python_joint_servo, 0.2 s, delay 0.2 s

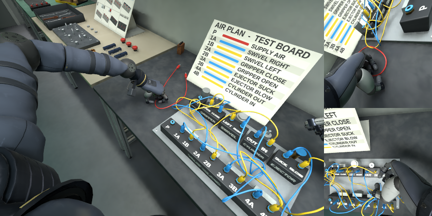R joints 73 60 -58 109 93 -88 106, 494 -196 184, -19 76 -63, 53 -46 -71, 7, tips 17 32 107, 18 63 107, 7 44 74, -10 40 66, -22 39 60. L joints 98 55 -127 88 -51 30 124, 564 279 -16, 5 3 -100, -50 87 0, 8, tips 18 -30 107, 18 -63 108, 6 -44 74, -10 -40 66, -21 -39 60. Torso joints 681. Base. Head 26 49. Camera 120 34 528, 59 29 -75, 44 -90 0
right.servo_j([1.271, 1.042, -1.011, 1.904, 1.626, -1.539, 1.857])
right.gripper.move(0.007)
right.move_thumb(0.017, 0.032, 0.107)
right.move_index(0.018, 0.063, 0.107)
right.move_middle(0.007, 0.044, 0.074)
right.move_ring(-0.010, 0.040, 0.066)
right.move_little(-0.022, 0.039, 0.060)
left.servo_j([1.703, 0.964, -2.213, 1.534, -0.891, 0.516, 2.164])
left.gripper.move(0.008)
left.move_thumb(0.018, -0.030, 0.107)
left.move_index(0.018, -0.063, 0.108)
left.move_middle(0.006, -0.044, 0.074)
left.move_ring(-0.010, -0.040, 0.066)
left.move_little(-0.021, -0.039, 0.060)
torso.move(0.681)
base.move(0.000, 0.000, 0.000)
head.move(0.452, 0.852)

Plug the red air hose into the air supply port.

right.move_thumb(0.017, 0.031, 0.107)
right.move_index(0.017, 0.063, 0.107)
right.move_middle(0.006, 0.044, 0.075)
right.move_little(-0.021, 0.039, 0.060)
left.servo_j([1.701, 0.964, -2.214, 1.533, -0.891, 0.516, 2.163])
left.gripper.move(0.002)
left.move_thumb(0.018, -0.033, 0.107)
left.move_index(0.018, -0.056, 0.108)
